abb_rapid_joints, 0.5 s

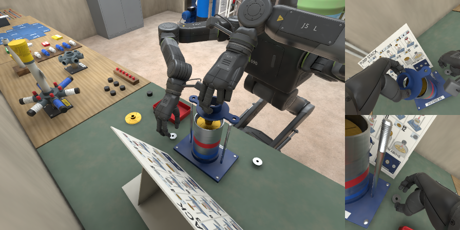R joints 101 25 -93 94 -118 61 -113, 584 1 50, -4 17 -98, 97 23 0, 36, tips 15 21 124, 24 72 125, 6 72 126, -10 40 66, -21 39 59. L joints 133 36 -95 104 82 -92 79, 525 139 250, 0 0 -100, -97 -23 0, 42, tips 15 -17 125, 24 -74 125, 5 -73 125, -9 -40 59, -21 -39 54. Torso joints 177. Camera 818 417 583, -36 -63 -69, -84 54 -5
T_ROB_R: MoveAbsJ [101.3,25.4,-93.1,94.4,-117.5,60.6,-112.9], vmax, fine, tool0;
T_ROB_R: g_MoveTo 36.0;
T_ROB_R: Set_thumb [15.1,21.2,124.5];
T_ROB_R: Set_index [24.2,72.0,125.3];
T_ROB_R: Set_middle [6.5,72.4,125.5];
T_ROB_R: Set_ring [-9.8,40.3,66.0];
T_ROB_R: Set_little [-21.2,39.2,59.3];
T_ROB_L: MoveAbsJ [132.5,36.4,-94.6,104.4,82.2,-91.5,79.2], vmax, fine, tool0;
T_ROB_L: g_MoveTo 41.5;
T_ROB_L: Set_thumb [15.2,-17.3,124.5];
T_ROB_L: Set_index [23.7,-74.3,125.2];
T_ROB_L: Set_middle [5.3,-73.4,125.1];
T_ROB_L: Set_ring [-9.4,-40.1,59.3];
T_ROB_L: Set_little [-20.9,-39.1,53.8];
Set_torso [176.9];

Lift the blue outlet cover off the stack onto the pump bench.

T_ROB_R: MoveAbsJ [101.2,25.4,-93.1,94.3,-117.6,60.4,-113.0], vmax, fine, tool0;
T_ROB_R: Set_thumb [15.3,20.8,124.5];
T_ROB_R: Set_index [24.2,71.9,125.3];
T_ROB_R: Set_middle [6.5,72.1,125.6];
T_ROB_R: Set_ring [-9.8,40.4,65.3];
T_ROB_R: Set_little [-21.0,39.1,59.3];
T_ROB_L: MoveAbsJ [134.9,52.7,-94.2,109.2,82.9,-91.9,67.5], vmax, fine, tool0;
T_ROB_L: g_MoveTo 26.7;
T_ROB_L: Set_thumb [17.4,-45.6,117.1];
T_ROB_L: Set_index [21.9,-58.5,121.4];
T_ROB_L: Set_middle [5.4,-58.9,120.2];
T_ROB_L: Set_ring [-10.4,-41.1,57.2];
T_ROB_L: Set_little [-21.0,-40.4,52.2];
